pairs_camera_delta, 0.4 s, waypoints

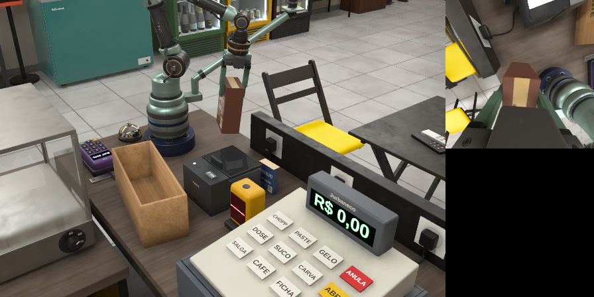R 30 -179 1502, -12 85 51, -98 -1 -22, 59. Camera 791, -1 -87 -49

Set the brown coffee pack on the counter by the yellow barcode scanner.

position x=-36 y=+1 z=-141 rotation rx=+1.6 ry=+2.4 rz=-3.3 grip=-9
